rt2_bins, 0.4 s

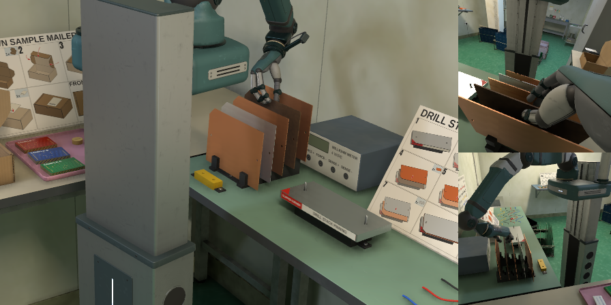R 493 139 205, -15 -50 -85, -98 19 5, 16, tips 15 32 124, 21 62 125, 4 62 125. Base. Camera -1028 -1142 849, 67 63 -38, 70 -72 5

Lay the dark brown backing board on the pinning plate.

0 128 128 124 128 128 128 227 128 131 128 128 125 128 128 125 128 128 128 128
